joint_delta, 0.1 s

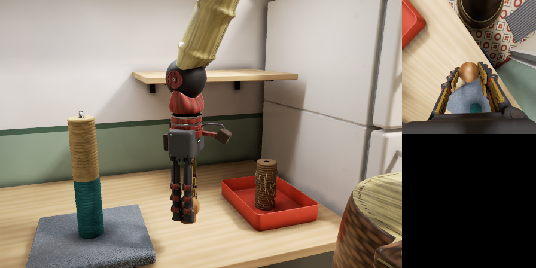R joints -37 13 41 99 0 27 -15, 420 289 119, 0 0 -100, -79 62 0, 47. Torso joints 317. Camera -212 513 445, 90 -36 -24, -38 -93 0

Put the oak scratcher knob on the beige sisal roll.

R496480479501499540409491
